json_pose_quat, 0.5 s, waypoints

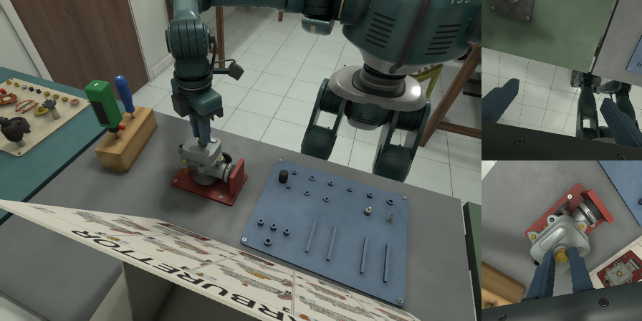R 461 -365 148, 0 0 -100, 49 87 0, 20. L 331 366 307, 0 0 -100, 0 -100 0, 110. Base. Camera 861 -113 563, -63 -25 -73, -37 93 0
{"right": {"position": [0.461, -0.365, 0.148], "rotation": [0.001, -0.253, -0.967, -0.001], "gripper": 0.020}, "left": {"position": [0.331, 0.366, 0.307], "rotation": [0.000, 1.000, 0.001, 0.000], "gripper": 0.110}, "base": [0.000, 0.000, 0.000]}

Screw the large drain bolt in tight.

{"right": {"rotation": [-0.003, 0.317, -0.948, 0.000]}, "left": {"position": [0.331, 0.366, 0.308]}, "base": [-0.001, 0.000, 0.000]}
